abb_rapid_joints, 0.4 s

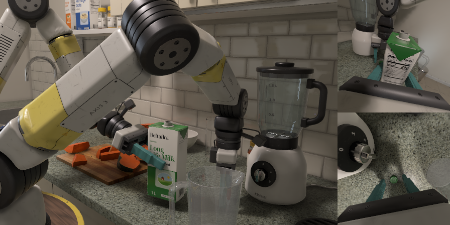R joints 56 39 53 102 -47 60 -104, 566 -340 23, 0 0 -100, -86 -50 0, 56. L joints -18 26 8 137 123 45 12, 461 -220 124, 25 -89 -38, -96 -28 1, 59. Camera -112 -790 415, 70 69 -20, 70 -71 1
T_ROB_R: MoveAbsJ [56.3,39.1,53.0,102.2,-46.8,59.6,-103.7], vmax, fine, tool0;
T_ROB_R: g_MoveTo 56.1;
T_ROB_L: MoveAbsJ [-17.9,25.7,8.4,137.4,123.5,45.4,11.9], vmax, fine, tool0;
T_ROB_L: g_MoveTo 58.7;

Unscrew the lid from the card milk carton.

T_ROB_R: MoveAbsJ [60.0,33.0,58.6,98.2,-41.8,66.5,-108.6], vmax, fine, tool0;
T_ROB_L: MoveAbsJ [-15.5,16.2,13.6,136.4,101.9,42.7,38.9], vmax, fine, tool0;
T_ROB_L: g_MoveTo 53.0;
